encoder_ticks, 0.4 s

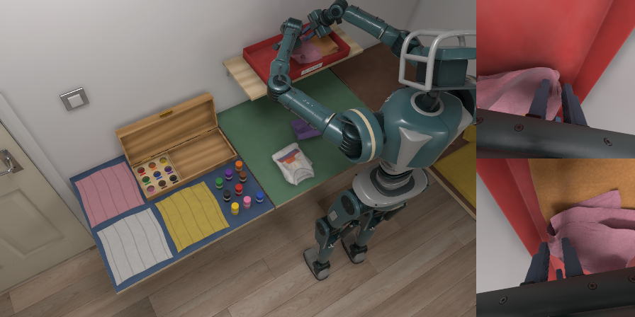R joints 89 -4 -74 34 82 -66 -68, 686 57 400, 38 39 -84, -88 -14 -46, 20. L joints 90 30 -84 69 82 -65 -46, 670 141 393, 46 -25 -85, 89 13 44, 20. Torso joints 511. Base. Camera -501 871 1570, 50 -21 -84, -37 -93 2
3064,2000,1204,2431,2978,1300,1278,20,3076,2385,1095,2828,2982,1310,1525,20,511,0,0,2048

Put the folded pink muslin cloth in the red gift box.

3112,2003,1228,2440,3007,1191,1305,20,3134,2385,1101,2828,3062,1215,1532,20,510,0,0,2048
